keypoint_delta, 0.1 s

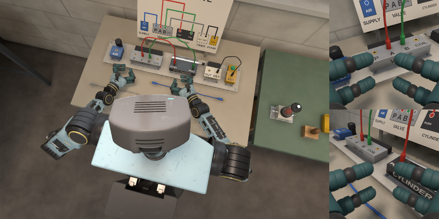R 69 1029 463, -48 19 86, 86 -7 50, 22, tips 19 -19 109, 19 19 109, -19 19 109, -19 -19 109. L -190 1029 527, 47 20 86, 85 17 -50, 22, tips 19 19 109, 19 -20 109, -19 -19 109, -19 19 109. Base. Camera 1136, 0 96 27, 100 0 0

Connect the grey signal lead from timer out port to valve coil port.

R517483489488537475482535484t500500500i500500500m500500500r500500500 L473481494491543487504536487t500500500i500500500m500500500r500500500 B500500500
